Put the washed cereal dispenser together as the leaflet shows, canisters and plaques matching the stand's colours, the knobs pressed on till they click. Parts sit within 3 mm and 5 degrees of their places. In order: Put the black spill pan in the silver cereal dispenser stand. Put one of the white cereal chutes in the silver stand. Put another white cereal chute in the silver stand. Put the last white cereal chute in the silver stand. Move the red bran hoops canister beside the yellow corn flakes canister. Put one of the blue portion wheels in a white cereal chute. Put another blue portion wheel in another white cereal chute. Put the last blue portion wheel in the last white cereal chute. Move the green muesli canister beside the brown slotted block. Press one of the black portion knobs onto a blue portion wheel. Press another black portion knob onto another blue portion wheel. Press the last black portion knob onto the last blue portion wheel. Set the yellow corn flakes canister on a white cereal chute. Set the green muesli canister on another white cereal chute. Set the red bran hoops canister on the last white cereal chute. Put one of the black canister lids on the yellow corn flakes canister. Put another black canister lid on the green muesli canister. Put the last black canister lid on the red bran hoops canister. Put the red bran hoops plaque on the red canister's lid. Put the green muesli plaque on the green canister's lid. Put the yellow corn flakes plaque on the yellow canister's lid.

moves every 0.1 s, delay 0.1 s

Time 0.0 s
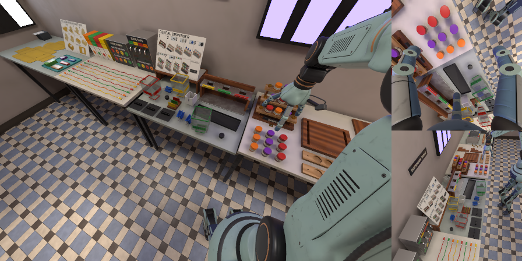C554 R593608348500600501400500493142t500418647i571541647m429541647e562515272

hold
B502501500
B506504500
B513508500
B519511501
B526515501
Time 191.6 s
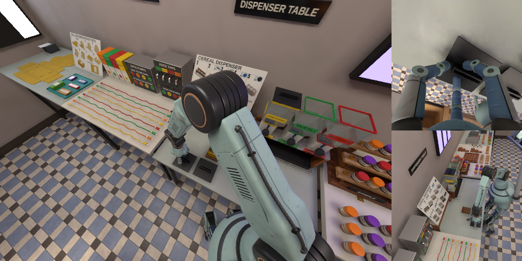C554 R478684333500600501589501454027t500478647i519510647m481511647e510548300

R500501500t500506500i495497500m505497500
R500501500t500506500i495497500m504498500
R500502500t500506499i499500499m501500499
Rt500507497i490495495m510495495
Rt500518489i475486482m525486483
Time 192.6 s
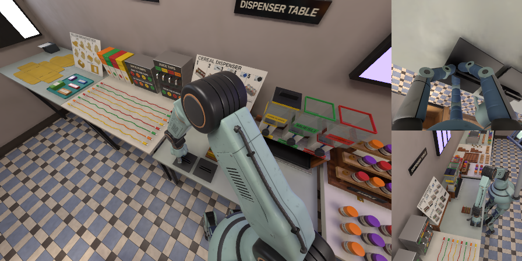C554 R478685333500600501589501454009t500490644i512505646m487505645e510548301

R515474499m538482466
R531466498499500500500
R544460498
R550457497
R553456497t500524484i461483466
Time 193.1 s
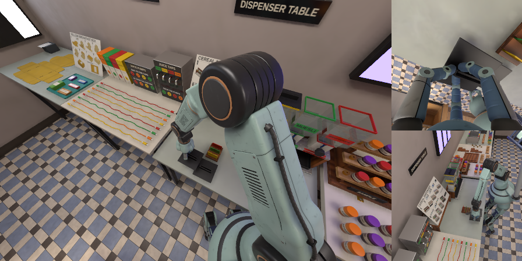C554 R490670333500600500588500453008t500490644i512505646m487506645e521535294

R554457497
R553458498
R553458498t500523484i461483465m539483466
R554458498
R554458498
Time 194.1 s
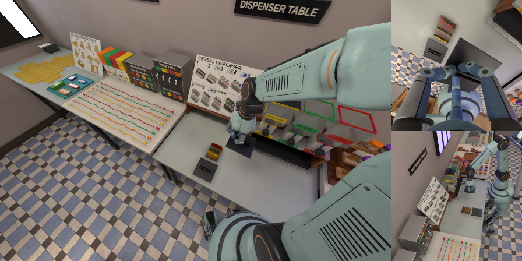C554 R549623330499600501588501453008t500491644i512505646m487506646e552510258

R555459499t500522486m540483464
R555459500
R555460501499501499500
R557461503t500521486i459484463m540483463
R558464505
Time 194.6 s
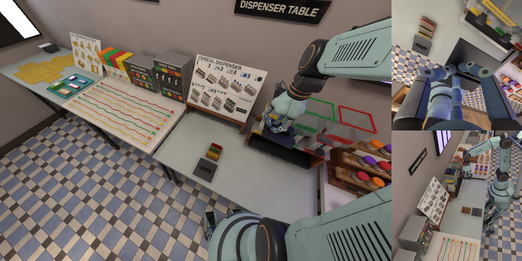C554 R579600329499600500588501453008t500491644i512505646m487506646e553509251

R560467509
R561472513
R557483521i460484464m540484464
R550495526
R534504523
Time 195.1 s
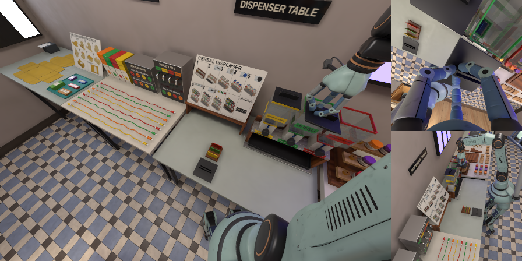C554 R610584335500600500588500453008t500491644i512505646m487506646e562512263

R518508517t500520487i459484463
R506506509
hold
hold
hold
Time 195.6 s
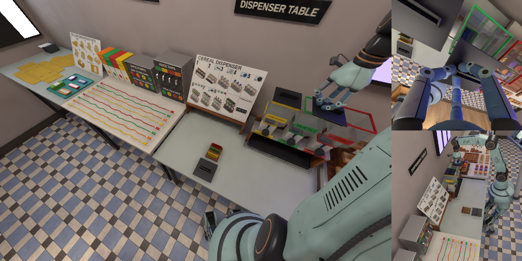C554 R620587342500600500588500453008t500491644i512505646m487506646e570516272

Rt500519488i459485464
hold
R500500501
R503502507500500499500
R506504514499500498500
R508506521498500497500t500518489m541485464
R510508526498500496500
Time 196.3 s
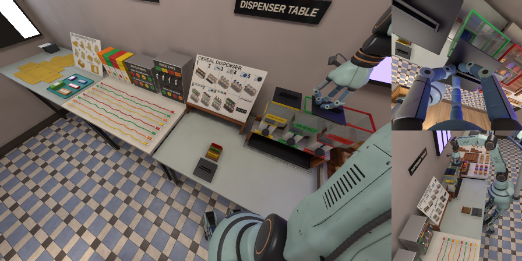C554 R622588345502600499588498453009t500491644i512506646m487506646e571518275

R509510524499500496500
R507511519499500496500
R504511510
R501511503
R500510500t500517490i459486464
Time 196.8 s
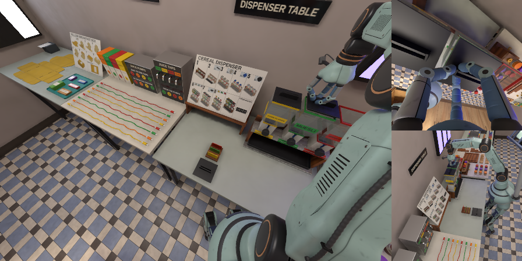C554 R626593356508600496588491453009t500491644i512506646m487506646e576524284

R500509500
R500506500
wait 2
R500502500t500508495i477490485m523490485
R500499500t500499500i499500500m501500500
R500497500t500498500i501501500m499501500
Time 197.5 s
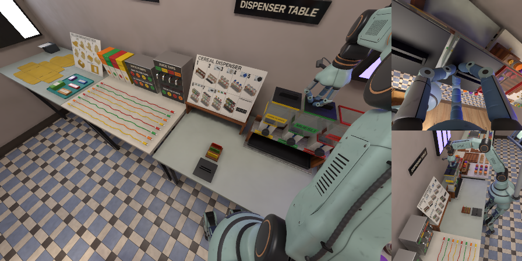C554 R626596356508600497588491453009t500490644i512506646m487506646e576524285

R500497500t500497500i503502500m497502500
R499497500501500500500t500490501i507505500m493505500
Rt500489502i508507500m492506500
Rt500491501i506505500m495504500
hold
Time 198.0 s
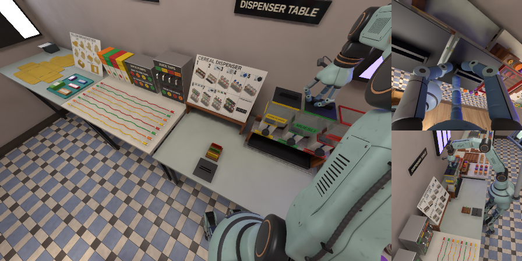C554 R626594356508600497588492453027t500480646i519510646m480511646e575524284

R500499500t500498500
R500493499499500500500
R499485497
R492482486
R481483474i499500500
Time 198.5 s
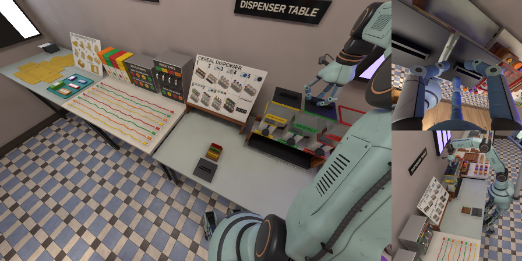C554 R625591356508600496588491453034t500476646i522513646m478512646e575523284

R467493467
R455505465500500501500
R450517469
R448527475500500501500
R447535480500499502500
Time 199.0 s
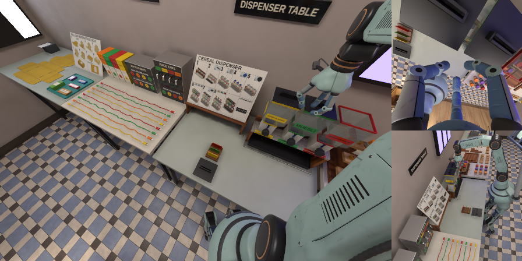C554 R606591339508600497588492453034t500476646i521513646m478512646e562513266

R447538483
R449540486500500502500
R450542488500500502500
R451543490501500502500
R450544491501499503500
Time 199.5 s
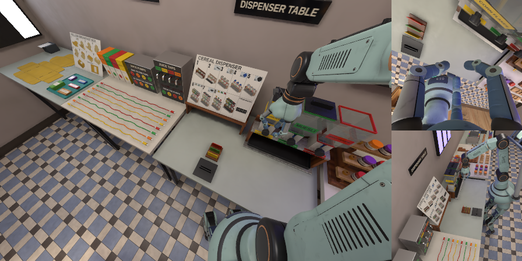C554 R577612330506600497588493453034t500476646i521513646m478512646e554510257

R452543492
R451545492
R451545493501500502500
R451545493501500503500
R452544493
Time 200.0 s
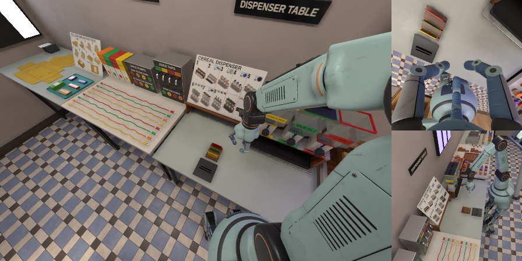C554 R550637325504600498589496454034t500476646i521513646m478512646e551512266

R451545493501499502500
R451545493501499502500
R452545493501500502500
R454543494501500502500
R458539494
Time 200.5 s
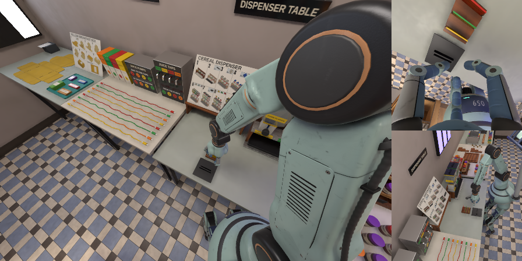C554 R523662321502600499589498455034t500476646i521513646m478512646e539522285

R469528496
R480518498
R491509500
hold
hold
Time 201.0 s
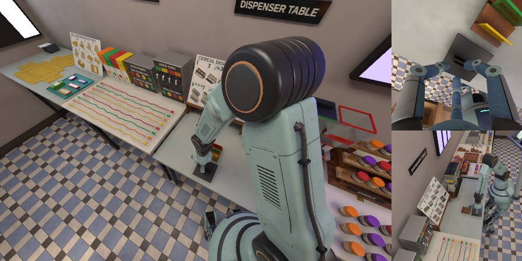C554 R508675319500600500589499455034t500476646i521513646m478512646e527532294

hold
R500509500
R499517501500499501500
R499521501
R500519501
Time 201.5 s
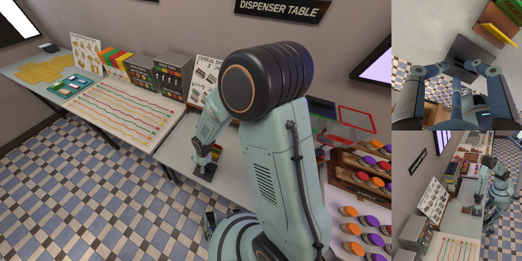C554 R508679319500600500589500455034t500476646i521513646m478512646e526534296

R500511500501500500500
hold
hold
hold
R501501500t500503500i497498500m504498500
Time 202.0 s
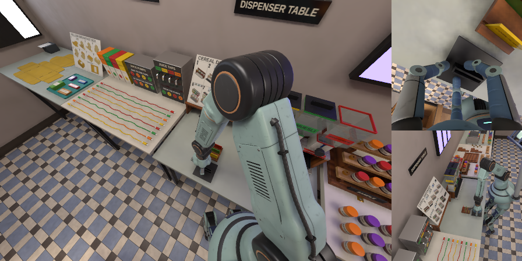C554 R508684319499600500590501456034t500476646i521513646m478512646e524538300

R501502500500500499500
Rt500504500i497498500
R500501500t500503500i497498500m504498500
R500501500t500503500i497498500m504498500
R500501500t500503500i496498500m504498500
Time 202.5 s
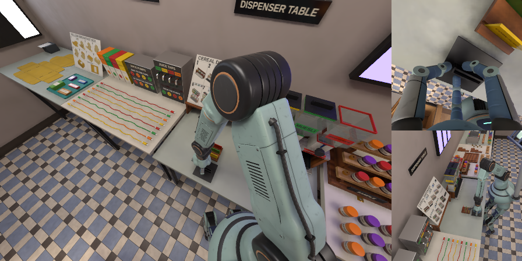C554 R508685319500600500590500456024t500480646i517510646m483510646e524539300

R500501500t500503500i496498500m504498500
Rt500503500i496498500m504498500
Rt500504501i501500500m500501500
Rt500504498i493496496m507496496
R500499500t500516491i477487485m523487485
R500493500t500525483i466481472m534480472
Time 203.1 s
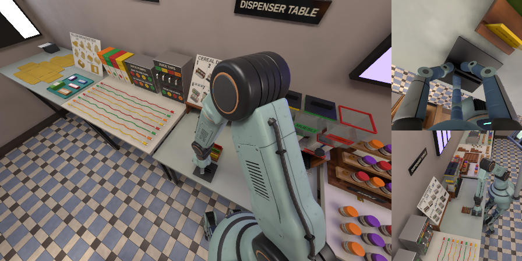C554 R508685319500600500590500456016t500485646i515508646m486508646e524539300

R503484500t500527481i463480468m537480467
R516474499
R531466498499500501500t500523484m536484468
R543460497i464483468m537484468
R549458498t500522485
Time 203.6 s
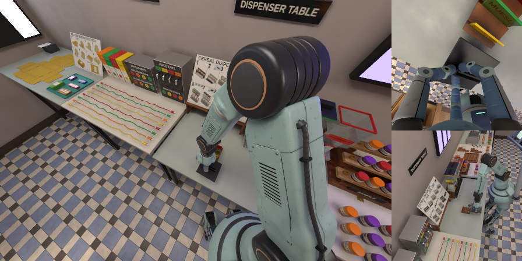C554 R516674319499600500590501456009t500490643i513505645m487504645e532530293

R552457498
R553457497
R553458497
R553459498500501499500
R554458498i463484468m538485467
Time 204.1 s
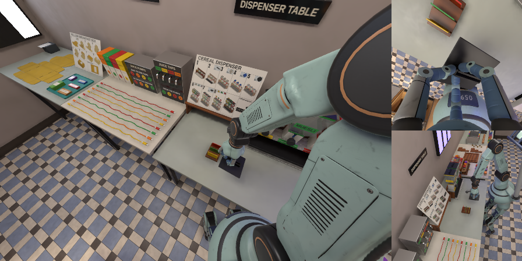C554 R543651317498600500590502456009t500490643i513505645m488504645e550514272

R554458498
R554458498
R555458498
R553459498499501498500t500521486i463483467
R554458499
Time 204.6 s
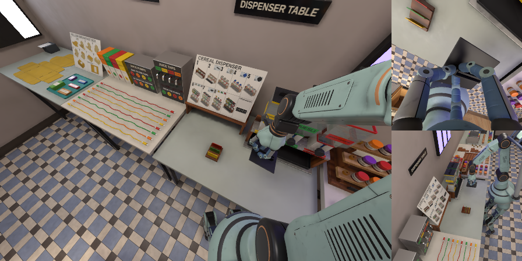C554 R573628316498600501589502455009t500490643i513506645m488505645e553509252

R554459499
R556459499
R557459500499501499500t500520487i462484467m539485466
R557460501
R557462502
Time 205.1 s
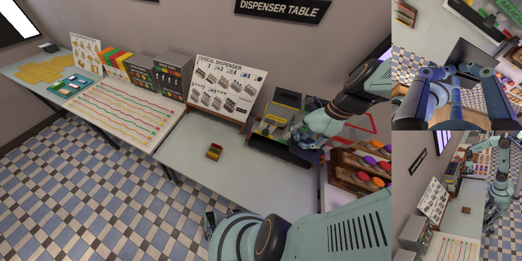C554 R603605315499600501589501454009t500490643i512506645m488505645e554509251

R558465504
R560468508i461484466m539485465
R559474513
R554485520t500519488i461484465
R547497525
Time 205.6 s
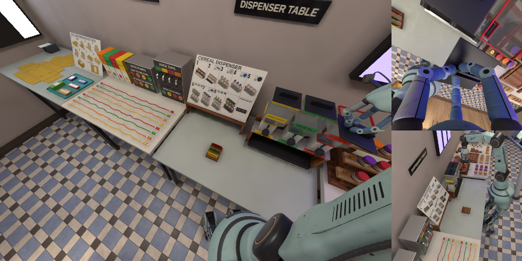C554 R634586318499600500589501454009t500490643i512506645m488505645e569513263

R532505523
R517508517500501499500m540486464
R506506508
R501502502
Rt500518489
